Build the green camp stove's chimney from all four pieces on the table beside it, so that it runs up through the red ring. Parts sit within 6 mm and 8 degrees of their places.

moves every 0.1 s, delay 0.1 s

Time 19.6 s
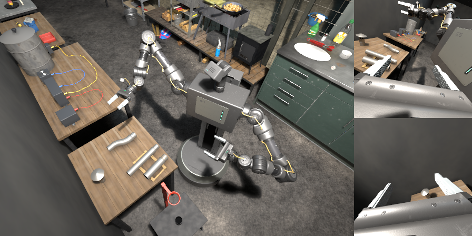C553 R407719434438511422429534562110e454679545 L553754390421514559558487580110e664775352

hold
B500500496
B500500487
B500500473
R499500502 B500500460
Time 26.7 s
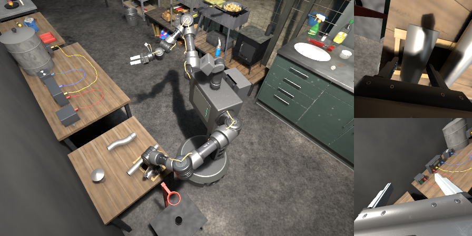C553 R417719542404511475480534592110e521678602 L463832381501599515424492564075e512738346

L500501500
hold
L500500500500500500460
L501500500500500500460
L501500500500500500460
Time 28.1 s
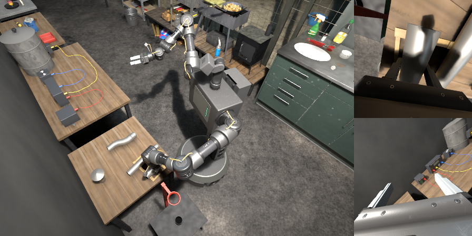C553 R417719542404511475480534592110e521679603 L463828381501599514424491564055e512736345

L500476500
L500483500
L500491500
L501497500
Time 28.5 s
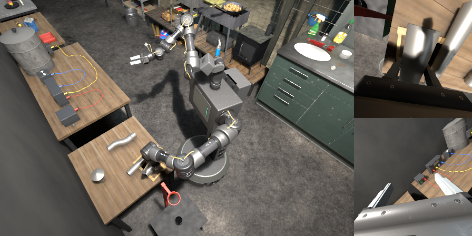C553 R417719542404511475480534592110e521679603 L463818381501599514424491564055e513730344

hold
hold
hold
L504497500501500501500
L509495501501501504500
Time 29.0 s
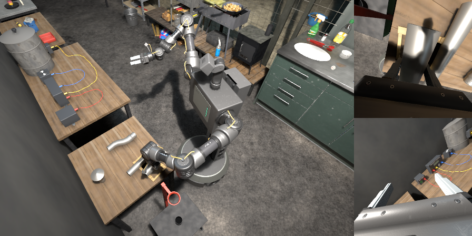C553 R417719542404511475480534592110e521679603 L463818381501599514424492564055e513730344

L519492500501502508500e523494476
L530491499501502512500
L542494496502503516500
L549499494502504519500
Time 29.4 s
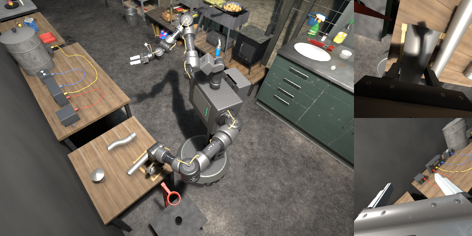C553 R417719542404511475480534592110e521679603 L472815381488598515427480566055e528729330

L552505488501504520500
L552511483499503520500
L546517478498502519500
L539520475497501518500
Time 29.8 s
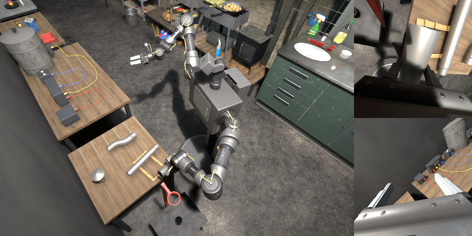C553 R417719542404511475480534592110e521679603 L493818376461591516439461569055e559739315

L530521473496499515500
L522522472494498513500
L516522472494497512500
L512523470493496511500
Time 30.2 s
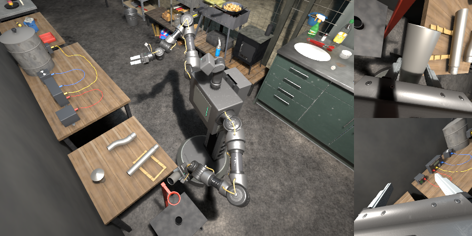C553 R417719542404511475480534592110e521679603 L504826366444582510447455571055e583747312

L509523469492495510500
L506524468491495510500
L504526465490494510500e512517505
L501527462488492510500e502523506
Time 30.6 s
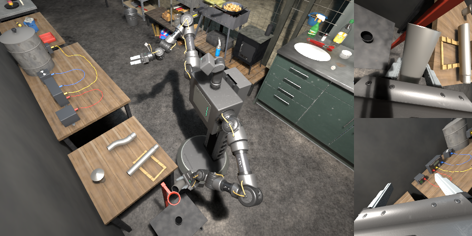C553 R417719542404511475480534592110e521679603 L509836351431573495448456573055e599755315

L498527460485491510500e495532509
L497529458483489510500e489539512
L495530456481487510500
L493529455478486509500
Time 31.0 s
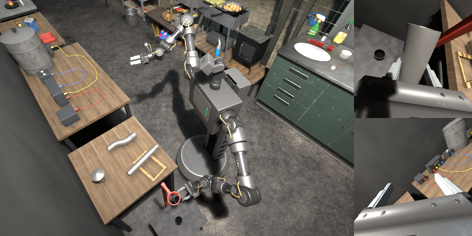C553 R417719542404511475480534592110e521679603 L510848334425559470443465574055e596769320

L492526458477485507500
L492524461476484506500
L492521466476483506500
L492519472477484505500e475557548
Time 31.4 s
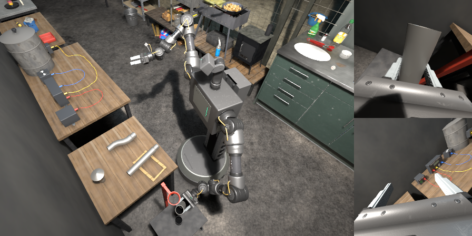C553 R417719542404511475480534592110e521678603 L508859315431537438430484569055e586791332

L493517480480486503500e480550549
L496515486484489501500e483540545
L497511493490492501500
L497507497494496501500
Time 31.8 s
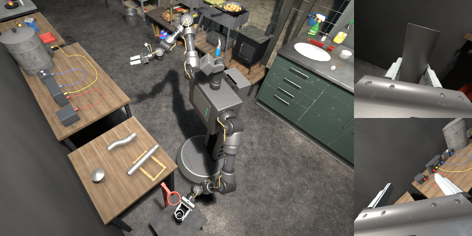C553 R417719542404511475480534592110e521678603 L507865307442517420419497558055e580805346

L496503500
L498501501499500500500
hold
hold
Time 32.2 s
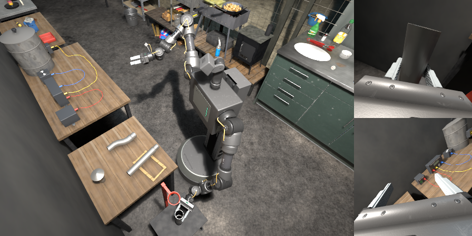C553 R417719542404511475480534592110e521679603 L506867306445513417417500555055e578809352

hold
hold
L499499501
L499499501
hold
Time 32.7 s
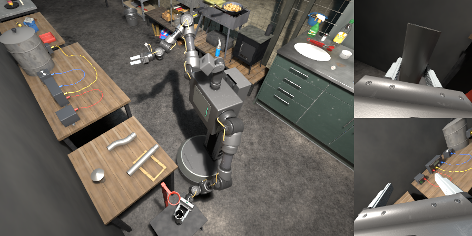C553 R417719542404511475480534592110e521679603 L506867306445513417417500555055e577809352

L499500500
hold
hold
L500501500
L500503499
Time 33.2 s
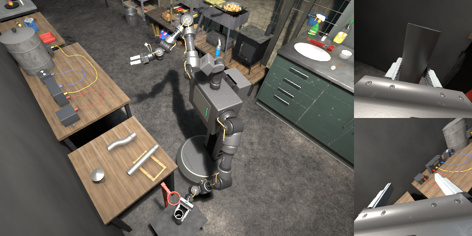C553 R417719542404511475480534592110e521679603 L506867306445513417417500555055e577809352

L501505499
L501505499
L500505500
L500505500
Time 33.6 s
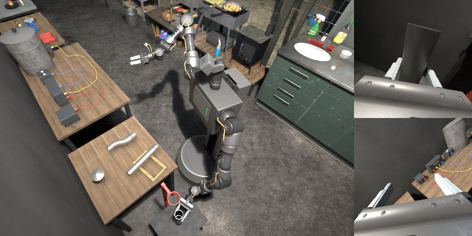C553 R417719542404511475480534592110e521679603 L506869306445512417417500555055e577810354

L500506500
L500506500
L500506500
L500505500
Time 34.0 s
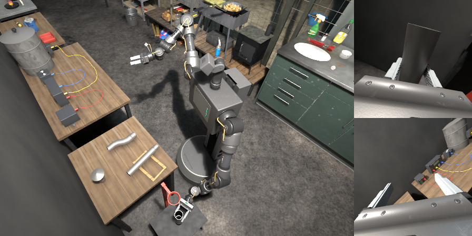C553 R417719542404511475480534592110e521679603 L506871306445512417417500555055e576812356

L500505500
L500506500
L500506500
L500505500
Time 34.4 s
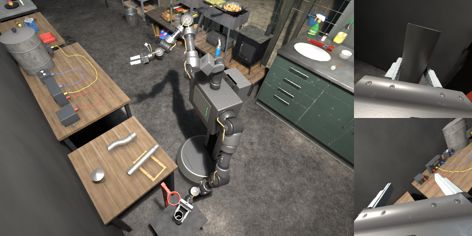C553 R417719542404511475480534592110e521679603 L506874306445512417417500555055e575813359

L500505500
L500506500
L500506500
L500505501
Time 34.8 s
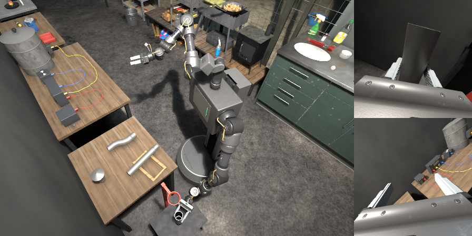C553 R417719542404511475480534592110e521679603 L506876306445512417417500555055e574814361

L500505500
L500506500
L500506500
L500505501
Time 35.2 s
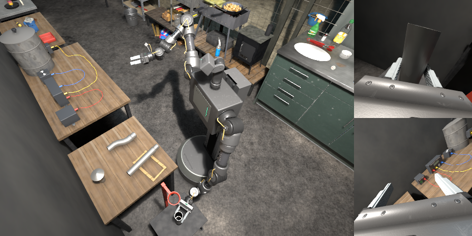C553 R417719542404511475480534592110e521679603 L506879306445512417417500555055e572816364

L500505500
L500505500
hold
hold
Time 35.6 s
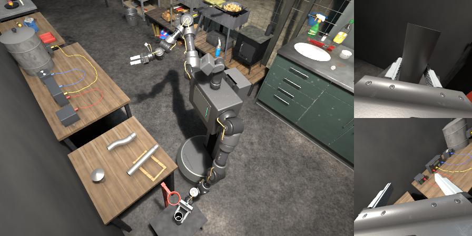C553 R417719542404511475480534592110e521679603 L506880306445512417417500555055e570817368

L500502500
hold
hold
L500500500500500500500
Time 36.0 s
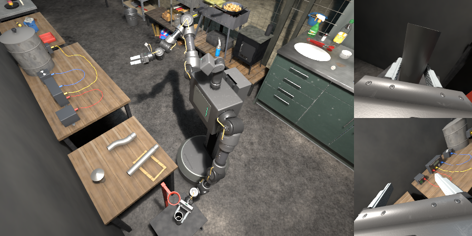C553 R417719542404511475480534592110e521679603 L506881306445512417417500555055e570817368

hold
hold
hold
hold
hold
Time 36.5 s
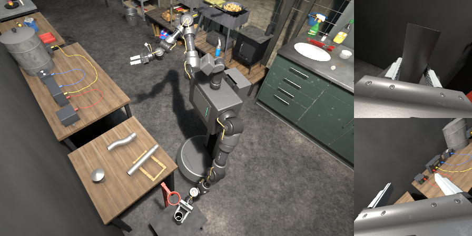C553 R417719542404511475480534592110e521679603 L506881306445512417417500555055e570817368

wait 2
L500500500500500500523
L500501500
L500502500501500500500
L500502501
hold
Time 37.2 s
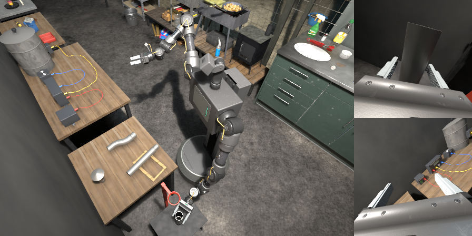C553 R417719542404511475480534592110e521679603 L506881306445512417417500555078e570818369

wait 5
L501500499
hold
hold
hold
